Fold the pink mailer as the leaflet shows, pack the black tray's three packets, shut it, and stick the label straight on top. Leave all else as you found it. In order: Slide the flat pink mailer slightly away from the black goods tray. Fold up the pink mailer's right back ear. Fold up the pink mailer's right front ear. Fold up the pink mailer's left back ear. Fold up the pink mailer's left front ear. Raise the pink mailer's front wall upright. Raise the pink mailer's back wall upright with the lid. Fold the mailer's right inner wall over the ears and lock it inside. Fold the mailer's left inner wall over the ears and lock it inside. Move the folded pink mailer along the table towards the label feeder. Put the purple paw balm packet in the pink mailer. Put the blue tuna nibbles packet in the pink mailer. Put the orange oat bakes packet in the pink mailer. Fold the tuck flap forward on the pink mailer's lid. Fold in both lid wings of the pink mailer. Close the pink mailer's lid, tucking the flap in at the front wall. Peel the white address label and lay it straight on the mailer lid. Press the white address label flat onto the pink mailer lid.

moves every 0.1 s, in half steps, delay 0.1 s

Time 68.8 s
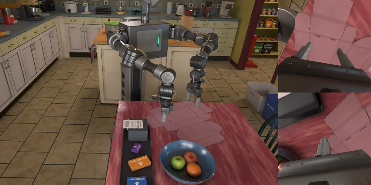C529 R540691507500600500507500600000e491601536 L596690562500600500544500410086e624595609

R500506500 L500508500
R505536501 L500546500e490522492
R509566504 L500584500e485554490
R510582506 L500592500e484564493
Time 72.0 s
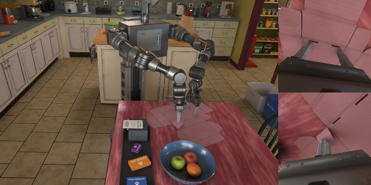C529 R567700520507599486507514599000e509608546 L596707562500600500544500410086e620606608

R508528502
R504518500
R502504499
R504462500
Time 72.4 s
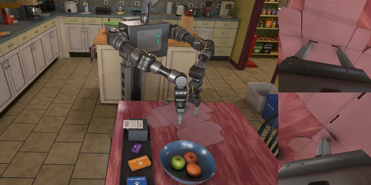C529 R569705521507599486507514599000e512612549 L596707562500600500544500410086e620606608

R505422501
R497398506
R478410518503500501500e465432467
R448446530506500503500
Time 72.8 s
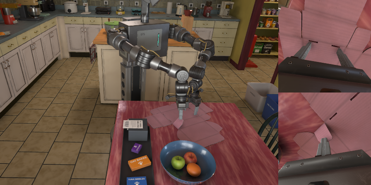C529 R569693522507599486507514599000e509604546 L596707562500600500544500410086e620606608

R421482544507500505500
R406508553509500504500e416486456
R401514556509500504500e416486463 Le501510502
R398514555510500506500e419488468 Le500512500
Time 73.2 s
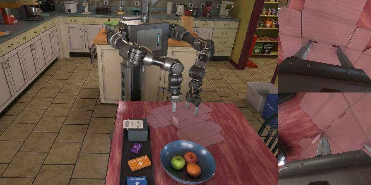C529 R556686530506599489507511599000e496598538 L596707562500600500544500410086e620606608

R401512556510500506500e427484473
R401514556510500506500e430486479
R401514556510500506500e430494483
R401516556510500506500e428508484
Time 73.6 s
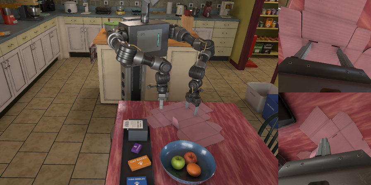C529 R537688540503600494506506600000e481594533 L596707562500600500544500410086e620606608

R408512549509500504500e430508487
R439508534
R472506516
hold
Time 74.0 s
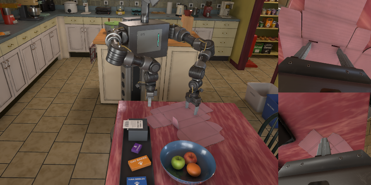C529 R520690550501600499506501600000e468596530 L596707562500600500544500410086e620607608

hold
hold
hold
hold
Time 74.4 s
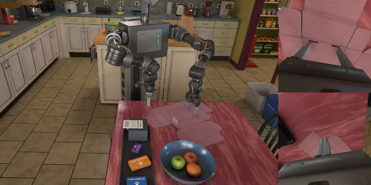C529 R519691550500600500506500600000e468596530 L596707562500600500544500410086e620606608

R502502496
hold
R502502496
hold
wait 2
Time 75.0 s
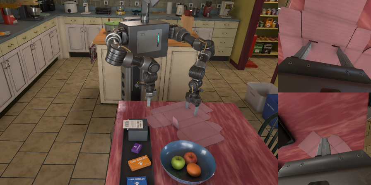C529 R519691550500600500506500600000e468596530 L596707562500600500544500410086e620606608

R504536500
R508570502
R509588504
R511574503
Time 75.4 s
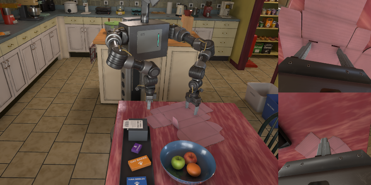C529 R520699550500600500506500600000e470601531 L596707562500600500544500410086e620606608

R509552504500500500500
R508530502
R510514501
R512506505
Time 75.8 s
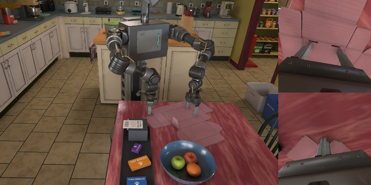C529 R522708551500600500506500600000e472609532 L596707562500600500544500410086e620606608

R513504506
R512504505
R511500503
R508496502
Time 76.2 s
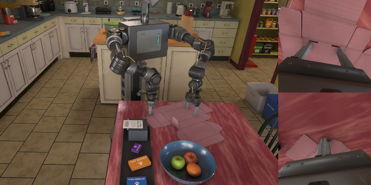C529 R523708552500600500506500600000e474610532 L596707562500600500544500410086e620606608

R505486501
R505478501e501478497
R511470503
R514466504
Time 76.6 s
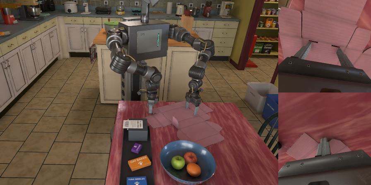C529 R523705552499600500506500600000e475608532 L596707562501600500544500410086e620606608

R520462507
R527462510
R533464513
R539472515
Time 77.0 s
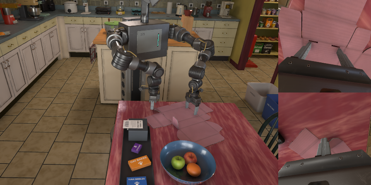C529 R526698554499600500506500600000e477603532 L596707562501600500544500410086e620606608

R542482517
R546492519
R544502520
R543510519
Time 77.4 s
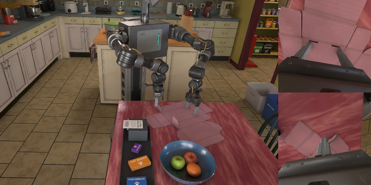C529 R534694557500600500506500600000e484600534 L596707562500600500544500410086e620606608

R541514518
R540518516
R539524515e537512516
R537530516
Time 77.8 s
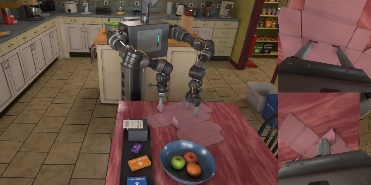C529 R542697561500600500506500600000e492603536 L596707562500600500544500410086e620606608

R530534512
R525536511
R516534507
R509528504
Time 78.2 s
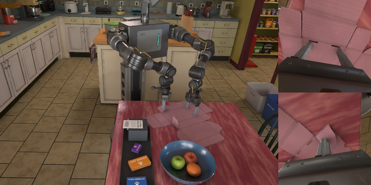C529 R547703564500600500506500600000e498607540 L596707562500600500544500410086e620606608

R504518500
R503504498 L497508502
R504468500 L497472502
R507428500500500500540 L498428501500500500460
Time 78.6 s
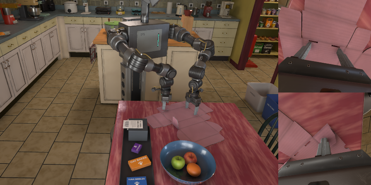C529 R548706564500600500506500600000e499609541 L596707562500600500544500410086e620606608

R510400497500498500540e506412494 L508392498498496501460
R508404490500492500540 L519392496500492500460
R510436473500480500540e499428498 L546426487500480500460
R511476455500470500540e497460499 L572466477502468499460
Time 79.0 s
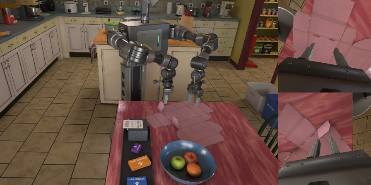C529 R550688563500600500503500600036e500596540 L598689561500600500547500412056e624596610

R511502443500466500540 L589494469500460500460
R512506442500464500528 L591498465500460500465
R512506445500464500500 L589498469500460500500
R512504445500464500500 L588498472500462500500
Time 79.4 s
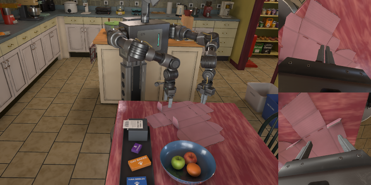C529 R552687553500600500480500598086e499591540 L615686555500600500568500427000e626594611

R512506445500464500500 L586516480500466500500
R511506447500466500500 L578534487499472498500
R508504465500478500500 L550530494499484498500
L521514497
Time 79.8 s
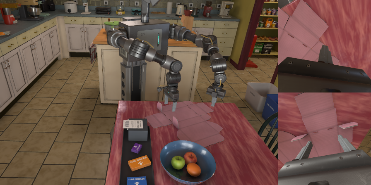C529 R554688542500600501458499591086e500590540 L631690552500600500582500443000e624598609

hold
hold
hold
hold
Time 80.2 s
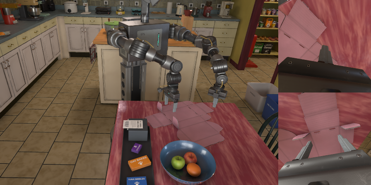C529 R554688542500600500456500590086e501590540 L632691552500600500583500444000e623600609

hold
R499500503 L500500500
hold
hold
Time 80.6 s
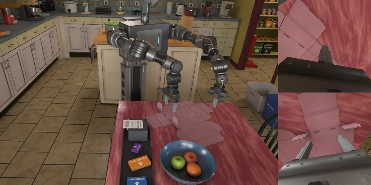C529 R555688542500600500456500590086e501590540 L632691552500600500583500444000e623600609

hold
R502548503 L498536497
R503590505500502500500 L494570494500502500500
R503604505 L492588493
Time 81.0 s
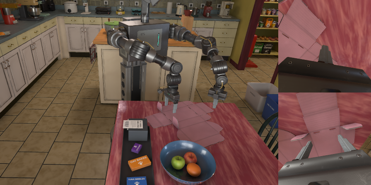C529 R555694542500600500456499590086e501592541 L632694552500600500583500444000e622601608

R504578500 L495572491500502500500
R501554502 L494550494e466540490
R499534503 L494528497
L491512496
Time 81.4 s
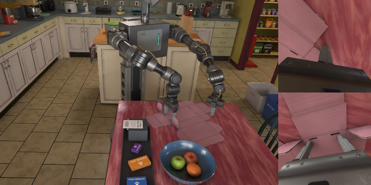C529 R555707542500600500457500590085e504604543 L630707550500600500582500443000e614613605

R498516501500500500500 L490508494
L490504492
hold
R499516503 L494500494
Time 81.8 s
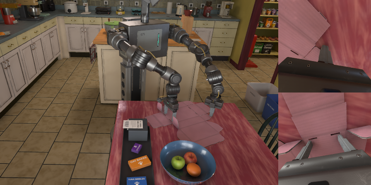C529 R555707542500600500457500590085e504605543 L629708550500600500582500443000e612614605

L495494496
L495486496
L494478494
L492472493
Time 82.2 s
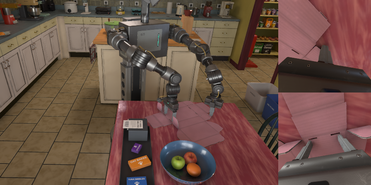C529 R555707542500600500457500590085e504605543 L629706550501600500582500443000e613613604

L486466492
L480464489498500501500
L476462486496500500500
L469466483493500500500
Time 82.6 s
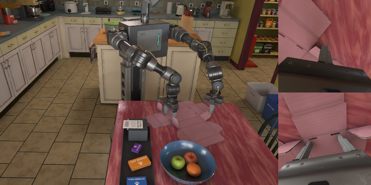C529 R555707542500600500457500590085e504605543 L627700549501600500582499443000e615608605

L464470482492502498500
L458482480492502498500
L455492478492500498500
L456502477492500498500
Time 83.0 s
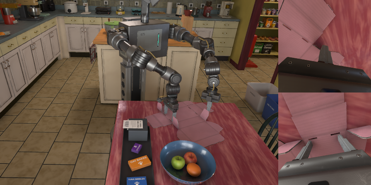C529 R555707542500600500457500590085e504605543 L620694546503600494582494443000e618603606

L457508479491500496500
L460514479491500496500
L463518480492500498500
L464524482495500499500
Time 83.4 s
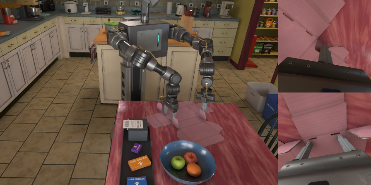C529 R555707542500600500457500590085e504605543 L612696542506599488582488444000e617604605

L464532482496500498500
L469536483
L479536487
L486534492
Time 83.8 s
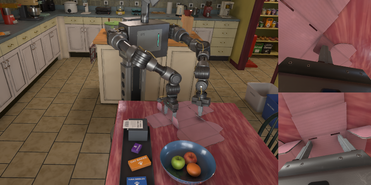C529 R555707542500600500457500590085e504605543 L605701539507599486582486444000e612608603

L493528495
L496518498
L499502498
L498464497e510468501
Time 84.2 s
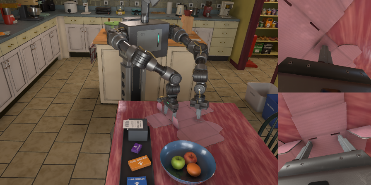C529 R555707542500600500457500590085e504605543 L604706538507599486582486444000e608612602

L496424498e521442500
L498400508501500502500e536424507
L500410528
L509444559505500504500
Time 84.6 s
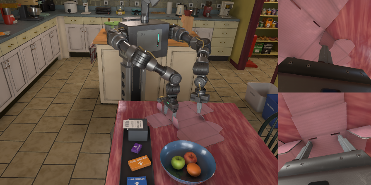C529 R555707542500600500457500590085e504605543 L603691539507599486582486444000e612603603

L517484589507500505500
L523508607509500504500
L522514610509500504500
L521514611509500504500e573500557
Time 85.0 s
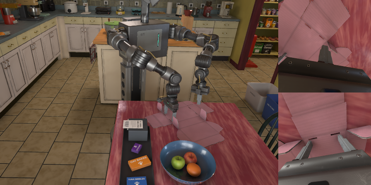C529 R555707542500600500457500590085e504605543 L606687556505599490582490443000e627597611

L521514611510500506500
L523512611510500506500
Re501508502 L523514611509500504500e557494562
Re501506502 L522514610509500504500e548484558
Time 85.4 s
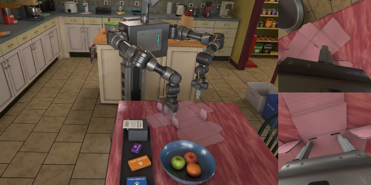C529 R555707542500600500457500590085e504605543 L609689578502600495582496443000e641597624

L519512605509500504500e547486556
L512508567
L505504529505500501500
hold
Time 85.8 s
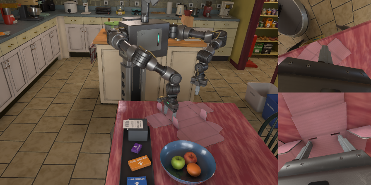C529 R555707542500600500457500590085e504604543 L612690595500600499582499443000e649595635

hold
L501502497
hold
hold
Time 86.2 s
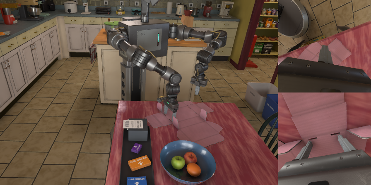C529 R555707542500600500457500590085e504604543 L612691595500600500582500443000e649595635

L502502496
hold
hold
hold
L496536498
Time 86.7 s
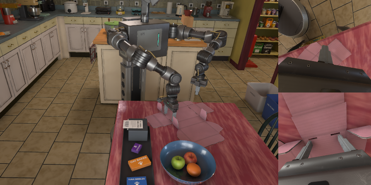C529 R555707542500600500457500590085e504604543 L612691595500600500582500443000e649595635

L493570495
L491588496
L492574493
L493552495
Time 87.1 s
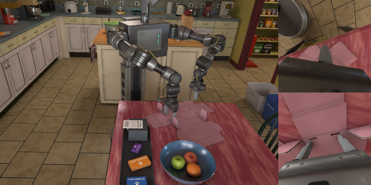C529 R555707542500600500457500590085e504604543 L611703594500600501582500443000e647603633

L493532495
L492514493
L490506494
L489504493
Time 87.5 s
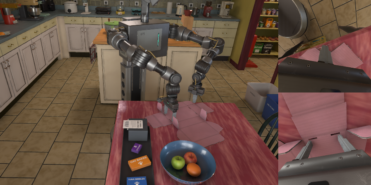C529 R555707542500600500457500590085e504604543 L610708594501600500582500443000e645608631

L489504493
L492500493
L495496496
L496486498
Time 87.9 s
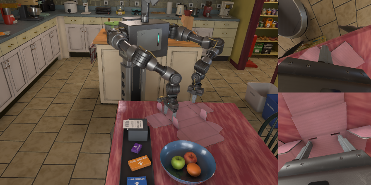C529 R555707542500600500457500590085e504604543 L608708593501600501582500443000e645608630

L495478496
L490472494e502472496
L486466492
L481462488
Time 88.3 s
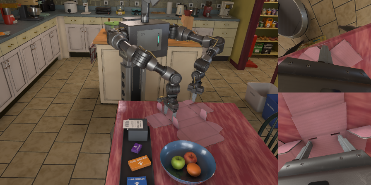C529 R555707542500600500457500590085e504604543 L608704593501600500582500443000e645606630

L475460485
L469466483
L464472482
L459482478
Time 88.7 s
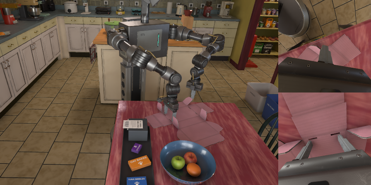C529 R555707542500600500457500590085e504605543 L604696591501600501582500443000e643601627

L455492478
L456502477
L459508478
L460514479
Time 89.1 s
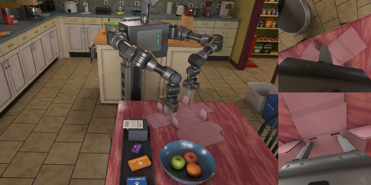C529 R555707542500600500457500590086e504605543 L595695587500600501582500443000e638600622

L461518481
L464524482
L464530482
L470536485
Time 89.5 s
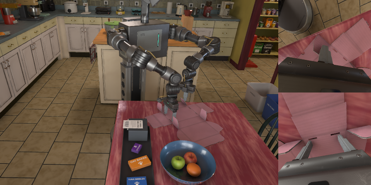C529 R555707542500600500457500590086e504605543 L588698583500600500582500443000e632603616

L477538488
L486534492
L493526495e491514496
L498516497e494506497
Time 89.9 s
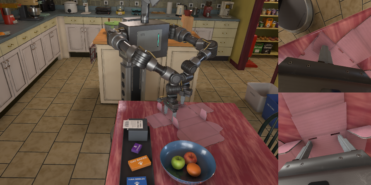C529 R555707542500600500457500590086e504605543 L584705581500600501582500443000e627608613

L499504498e500496500
L498468497e504476500
L495428496500500500540e505450497
Re498510501 L497400495498504501540e505414497
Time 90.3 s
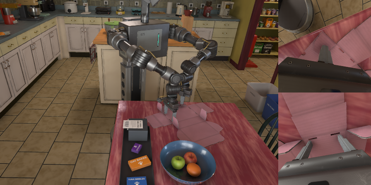C529 R555707542500600500457500590086e504604543 L583702581500600500582500443000e627608612

L500404500500510500540e504406500
L509436504499520498540e507428505
L516472512498528497540e513464511
L521494513498534497537e520484514
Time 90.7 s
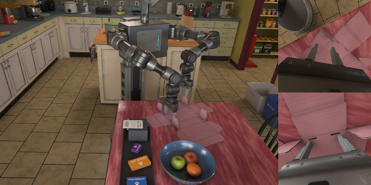C529 R555707542500600500457500590086e504605543 L583686582501600499577498436048e628592613

L524502514498536497500e517488513
L524502514496536498500e519494517
L522502515496536498500e523494519
L524502514496536498500e520494518
